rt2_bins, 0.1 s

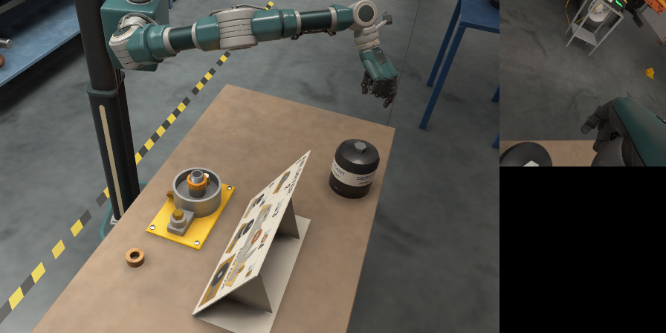R 755 -248 351, -1 0 -100, 67 -75 0, 39, tips 15 10 124, 15 83 126, 6 44 74, -10 40 66, -21 39 60. Base. Camera 436 -1331 1053, -1 73 -68, 100 6 6

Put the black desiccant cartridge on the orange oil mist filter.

0 128 129 120 128 128 128 153 128 128 128 128 128 128 128 128 128 128 128 128 128 128 128 128 128 128
